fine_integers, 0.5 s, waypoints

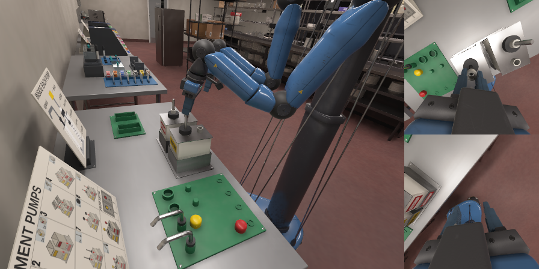R 373 -340 224, 15 -6 -99, -35 -94 1, 54. L 520 42 260, 19 -7 -98, -36 -93 0, 22. Base. Camera 591 757 589, -17 -84 -52, -99 14 9
37279,-34011,22387,30487,-5449,2478,5359,52012,4232,25955,30343,-5682,3092,2225,0,0,0

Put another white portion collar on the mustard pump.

37286,-34012,22387,30491,-5420,2472,5359,51961,4221,21742,30310,-5813,3085,1729,1,3,2
